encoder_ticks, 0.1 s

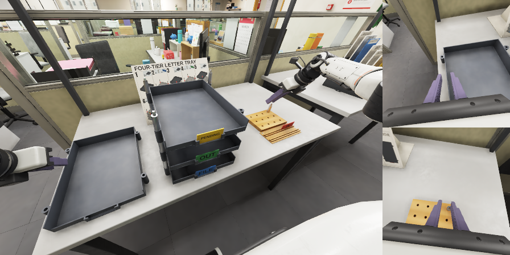R joints 101 62 -111 32 -59 63 -37, 588 -671 97, 50 2 -86, 3 -100 -1, 28. L joints 116 63 -124 119 -119 57 68, 542 299 80, 59 2 -81, 3 -100 0, 28. Torso joints 260. Base. Head -21 41. Camera 149 -31 457, 70 -27 -66, -36 -93 0
3194,2754,781,2416,1374,2766,1627,28,3366,2766,640,3401,692,2700,2819,28,260,0,0,2048,1808,2515

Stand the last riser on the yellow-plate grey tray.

3117,2734,811,2349,1423,2741,1564,28,3366,2766,640,3401,692,2700,2819,28,260,0,0,2048,1807,2515
